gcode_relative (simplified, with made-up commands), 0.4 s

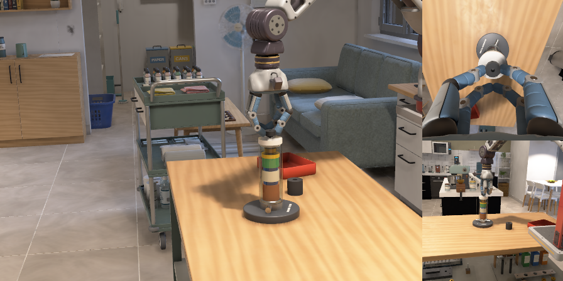R 794 291 216, 0 0 -100, 99 12 0, 20, tips 18 -17 146, 18 19 146, -18 6 142, -18 -5 142. Camera 1113 1885 572, -11 -97 -23, -99 12 -3

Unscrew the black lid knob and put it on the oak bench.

G91 G1 X11.2 Y9.9 Z0.1 A0.0 B0.0 C48.6 S5.2
